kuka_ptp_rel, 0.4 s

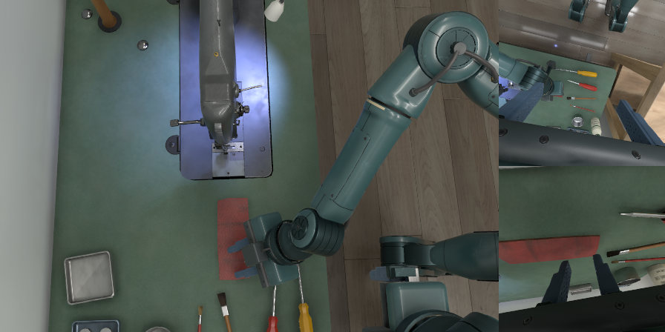R joints 109 35 -126 101 -115 42 -113, 580 -141 40, 57 16 -81, -25 97 1, 34. L joints 141 -3 -110 61 -36 98 -121, 413 -53 347, 0 0 -100, 0 100 0, 110. Torso joints 245. Camera 560 -126 881, -1 -22 -98, -100 4 0

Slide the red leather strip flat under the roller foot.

R: PTP_REL {A1 -3.56, A2 -0.38, A3 -0.58, A4 -1.11, A5 -4.29, A6 -1.76, A7 1.66}
L: PTP_REL {A1 -0.11, A2 -0.09, A3 -0.04, A4 -0.19, A5 -0.03, A6 0.05, A7 -0.09}
